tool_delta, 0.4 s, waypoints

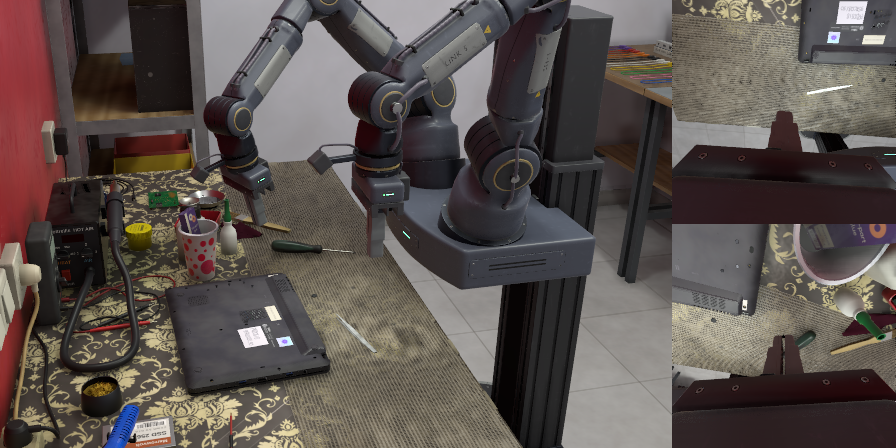R -146 630 1437, 20 97 16, -62 0 79, 3. L 62 514 1066, 0 100 -1, -24 1 97, 0. Base. Camera 747, 0 41 91, 100 -1 0

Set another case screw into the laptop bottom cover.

R571435503494500476497 L500500500
